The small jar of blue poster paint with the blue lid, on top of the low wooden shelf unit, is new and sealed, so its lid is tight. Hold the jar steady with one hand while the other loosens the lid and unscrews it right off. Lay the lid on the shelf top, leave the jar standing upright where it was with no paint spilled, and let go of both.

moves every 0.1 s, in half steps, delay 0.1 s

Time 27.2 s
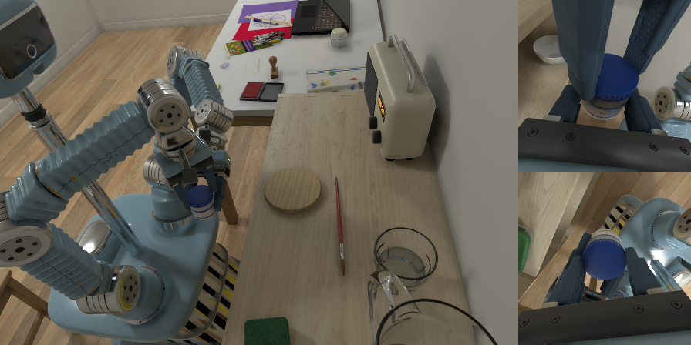C546 R447634370500600500421500439055e381602334 L447643367488538408401500513054e425621495

R498498498500388500500
R498496500500388500500
R498498498500390500500
R498496498500414500500
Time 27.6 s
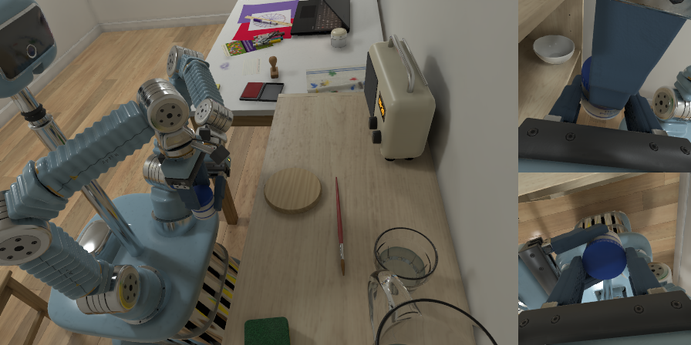C546 R447634370499600500497500400055e381602334 L447643368488539409401500513054e425621495

R498492498500454500500
R500490500
hold
hold
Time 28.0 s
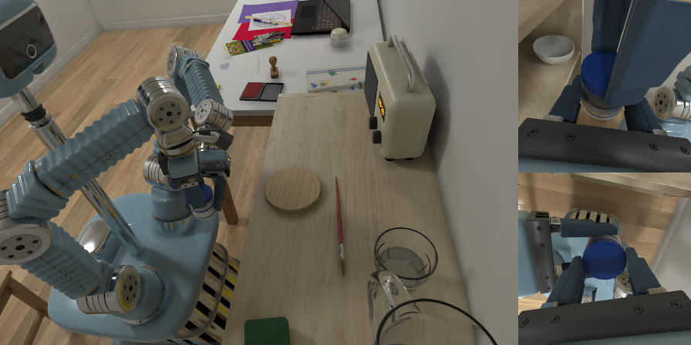C546 R447633370499600500517500402055e381602335 L447643368488539409401500513054e425621495

hold
R498484498
R499470496500500498500
R513458480501506492500
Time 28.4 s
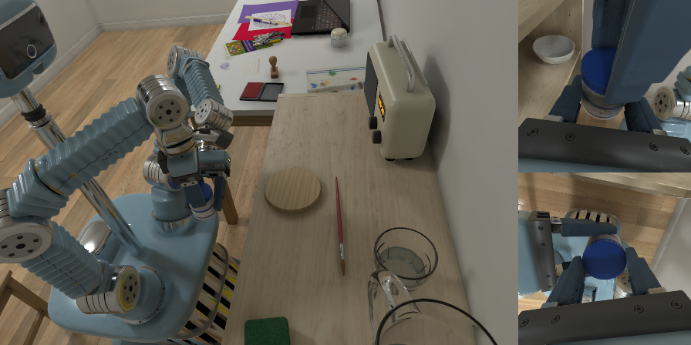C546 R447631370500600500517500401055e381601336 L447643368488539409401500513054e425621495

R527456457500514488500
R543470432501522482500
R555486418500528478500 L500496500
R564498410500532476500e504506465 L504486497500496500500
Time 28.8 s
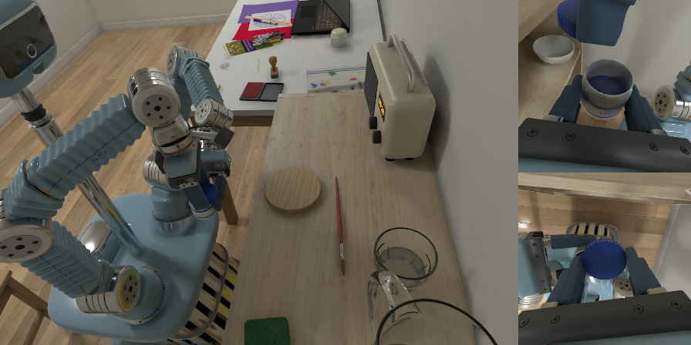C546 R456625358511599500503500400055e382602333 L447643368488539409401500513054e425621495

R571500413501534480500e511504482 L510472498500490500500
R576502418504536485500 L520456497500484500500
R579504428504536489500 L532442497500478500500
R577508438505534493500 L550430494500472500500
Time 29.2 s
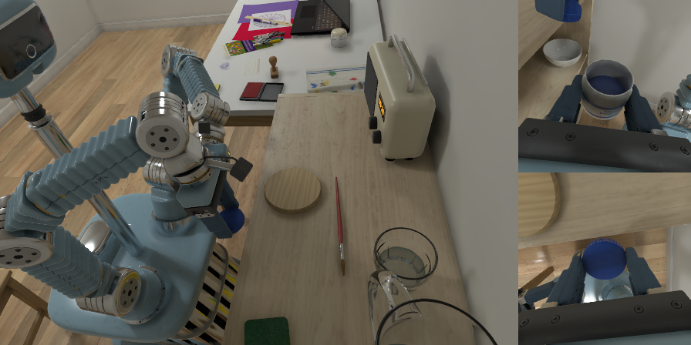C546 R471626341521598498479503402055e386602335 L451636367497539408400500503054e419618493

R566512448506528497500 L566428493500466500500
R553518463505520503500 L587438489500462500500
R537524478503514508500 L604452489500460498500
R521524490502506510500 L615472487500462498500
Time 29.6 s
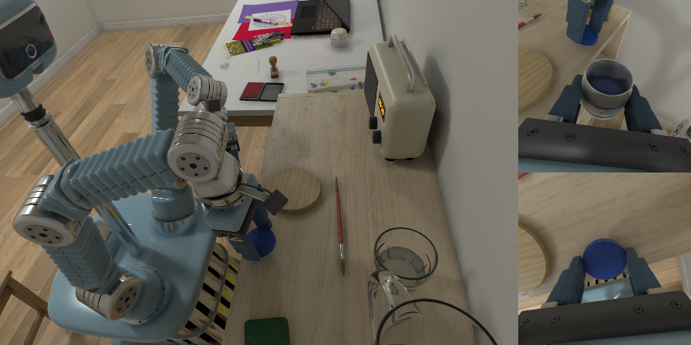C546 R481629334519598498465505406055e395603342 L465625365517539410402500482054e413612487

R510516496501502508500 L620484488500464498500
R502508500 L622490488500466500500
R498500500500500500517 L620490488498466498500e476468372
L622490488498466498500e497480373
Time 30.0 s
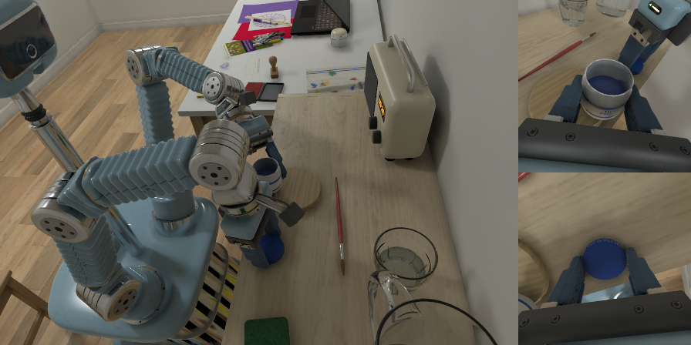C546 R484632333515599498463504407056e401604344 L490622363538540416409500459054e407604468

L622494490500464498500e517494382
L622494488500464498500e527504382
L619496484500464498500e535514383
R496490503499500496500 L617496482500462498500e543524379
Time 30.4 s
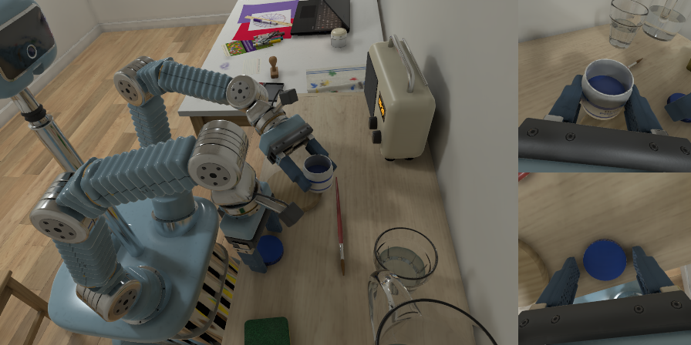C546 R483632333515599498463504407072e401604344 L514621360557539428421500438054e409602443

R492480503499500492500 L616498480500460498500e548536378
R483468505499500484500 L612500477498462498500
R471460509498500476500e432490457 L606504478498464498500
R450454518497500470500e406496412 L590512481498468498500
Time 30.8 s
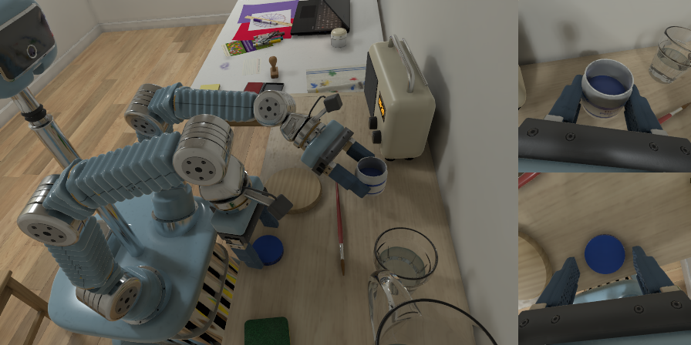C546 R482628333523597498463506407072e397603342 L538622355573540445440500420054e419609419

R438456527495500470500 L572520482500476498500
R440464526495500472500 L551528487500484498500
R449470525496500476500 L535532492500490498500
R464478516499500482500 L518526497
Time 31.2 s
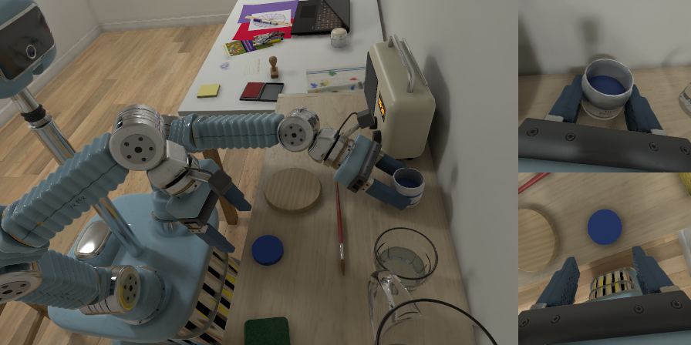C546 R470620338544590495466512407072e381608313 L552628351581539457453500412054e430621403

R474484513498500488500 L506516501
R485490507 L500506502
hold
hold
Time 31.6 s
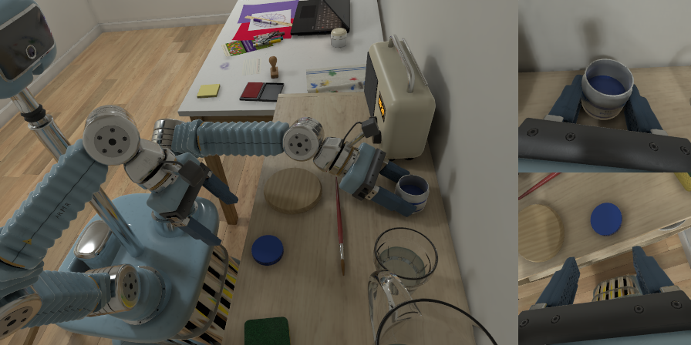C546 R466618339549587494466513407072e381610308 L553630351582539457454500411054e431622402

hold
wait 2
R499498504
hold
R497496505
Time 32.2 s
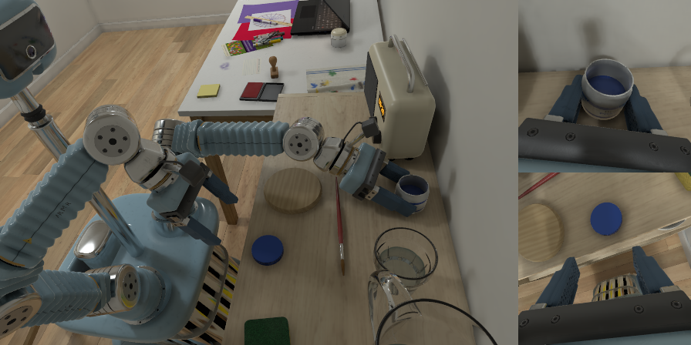C546 R466618339549587494466513407072e381610308 L553630351582539457454500411054e431622402

hold
R498496502
hold
L498500502500500500524
hold
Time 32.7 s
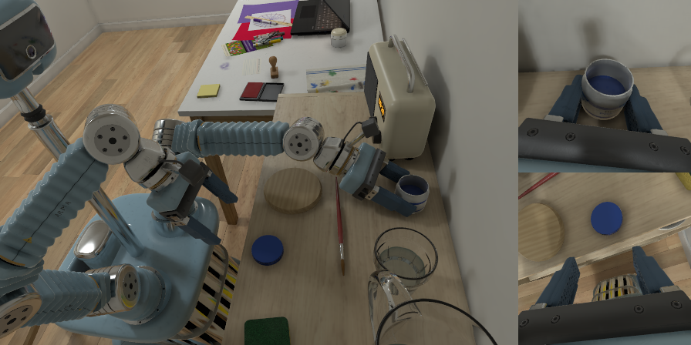C546 R466618340549587494466513407072e381610308 L553631351582539457454500411060e431622402

hold
hold
L493490505
L484482511
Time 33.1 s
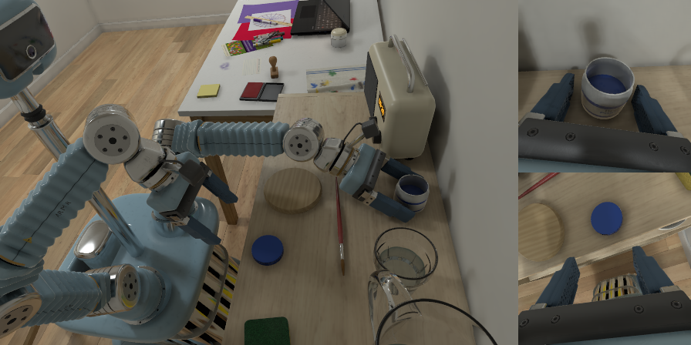C546 R466618340549587494466513407072e381610308 L553631351582539457454500411078e430622402

L465470520
L446460531
L427450539
L415450547
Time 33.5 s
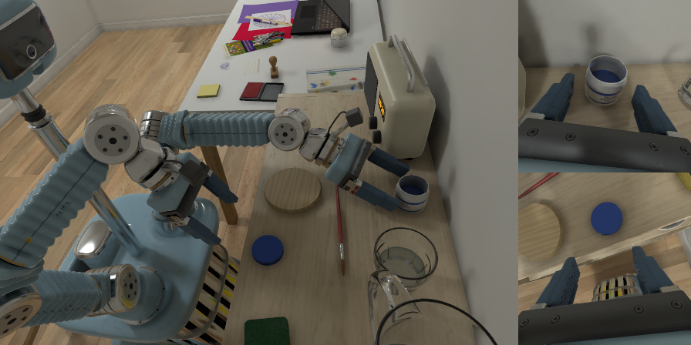C546 R466618340549587494466513407072e381610308 L543624356582539457454500411078e420615406

L411456549
L419464546e422464544
Re494498503 L435474535e439476537
L454482526
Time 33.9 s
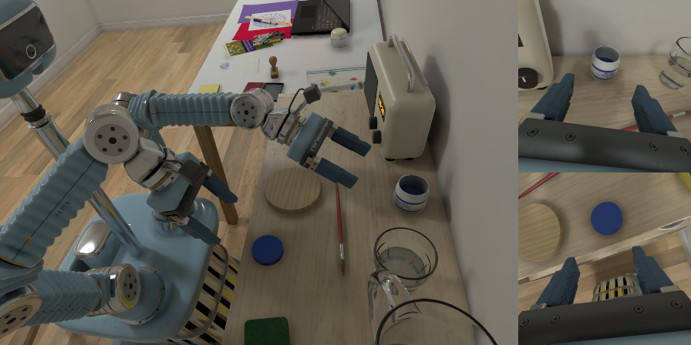C546 R466618340549587494466513407072e381610308 L529617364582538457453500411078e407608413

L474490515
L489494508
hold
hold
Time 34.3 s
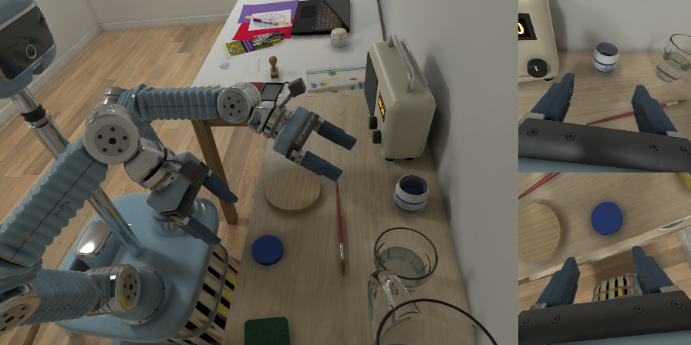C546 R466618340549587494466513407072e380610309 L524616367582539457454500411078e401606416

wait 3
L498494502
L497494505
hold
hold
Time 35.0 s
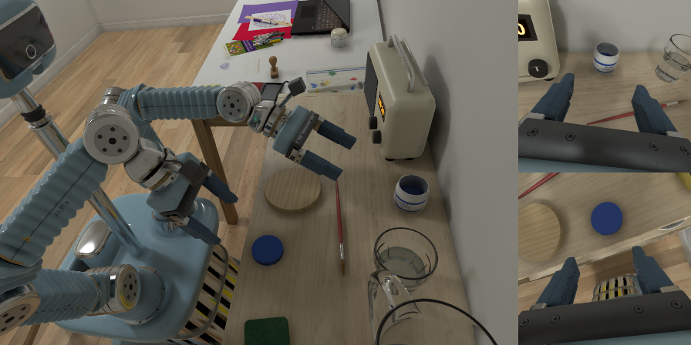C546 R466618340549587494466513407072e380610309 L524616367582539457454500411078e401606416

hold
hold
hold
hold
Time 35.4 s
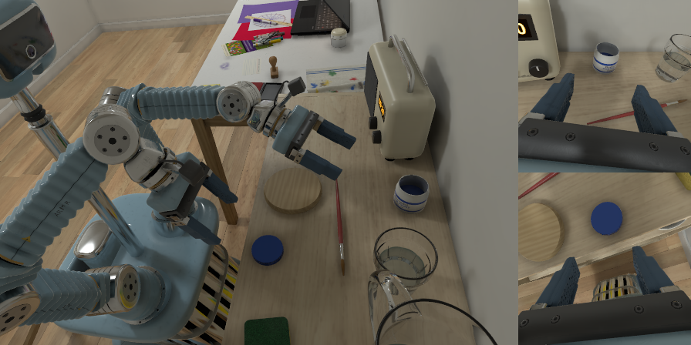C546 R466618340549587494466513407072e380610309 L524616367582539457454500411078e401606416

hold
hold
hold
hold
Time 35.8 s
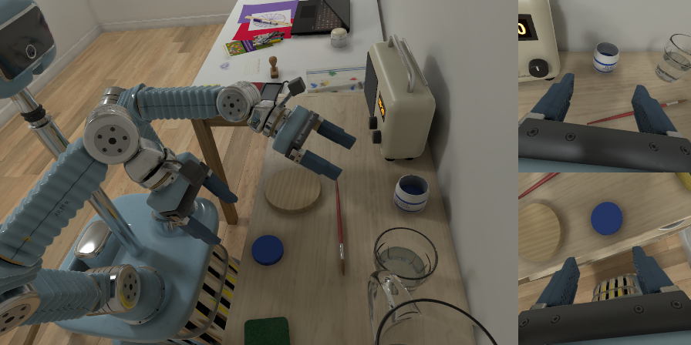C546 R466618340549587494466513407072e380610309 L524616367582539457454500411078e401606416

done
